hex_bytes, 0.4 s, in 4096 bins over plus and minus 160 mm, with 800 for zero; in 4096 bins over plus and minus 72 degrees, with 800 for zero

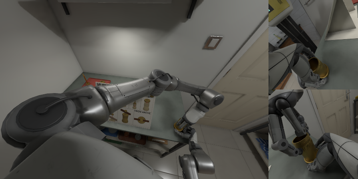R 328 668 246, -46 53 71, 84 1 54, 37, tips 13 14 134, 16 87 135, 7 48 68, -11 46 60. L 326 593 250, -1 100 1, 80 0 60, 60, tips 12 -12 134, 26 -89 136, 7 -89 136, -11 -43 71. Base. Head 32 47. Camera 683, 0 73 68, 100 0 0

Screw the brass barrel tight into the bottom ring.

8037FF804800800800C808008008008008008008008008008008008008148027F87FD8075D06A2800800800800800800800800800800800800800800800800800
